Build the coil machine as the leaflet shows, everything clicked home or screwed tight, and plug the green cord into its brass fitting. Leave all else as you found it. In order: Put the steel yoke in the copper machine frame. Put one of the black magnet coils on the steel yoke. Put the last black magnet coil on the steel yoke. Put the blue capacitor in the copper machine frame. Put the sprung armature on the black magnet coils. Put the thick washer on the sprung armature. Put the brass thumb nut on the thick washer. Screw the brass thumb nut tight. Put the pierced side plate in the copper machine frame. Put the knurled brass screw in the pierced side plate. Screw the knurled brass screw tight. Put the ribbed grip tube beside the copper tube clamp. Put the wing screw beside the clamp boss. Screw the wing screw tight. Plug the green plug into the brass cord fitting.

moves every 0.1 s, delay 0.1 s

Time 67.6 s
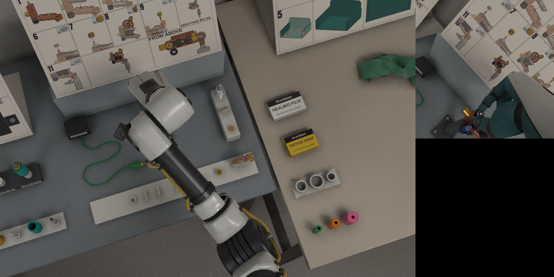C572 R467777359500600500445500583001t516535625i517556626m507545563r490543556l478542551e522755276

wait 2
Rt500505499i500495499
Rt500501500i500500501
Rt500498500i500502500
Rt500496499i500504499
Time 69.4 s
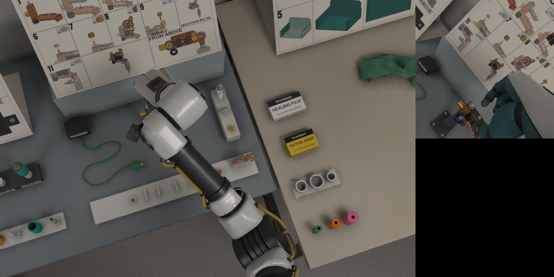C572 R475770356500600501434499575015t515526625i515568625m506543572r490540566l478539559e540753278

R535530470499482500500
R531538469499484500500
R530543470499485500500
R530545472499486500500
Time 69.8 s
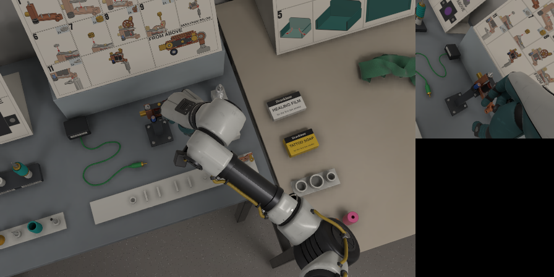C572 R488783345500600501418499558015t515526625i515568625m506544574r490540566l478539560e566748274

R531547476499486500500
R532547480500485500500
R531546484500486500500
R529544487500487500500
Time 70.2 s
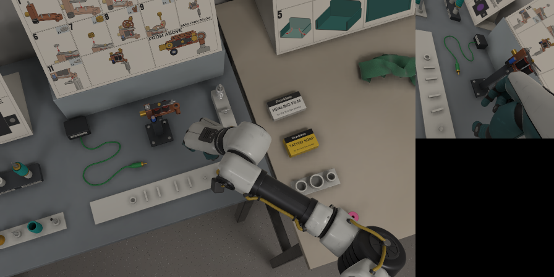C572 R501802336500600501408500540015t515526625i515568625m506544574r490540566l478539560e580742270

R522538490499490500500
R513529493499494500500
R505518496500497500500
R501508498
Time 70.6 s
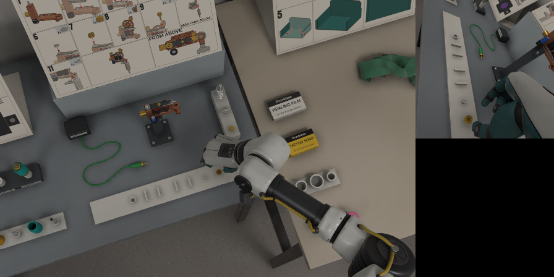C572 R509816332500600500404500529015t515526625i515568625m506544574r490540566l478539560e580745267

hold
hold
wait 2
R499498500
R498498500
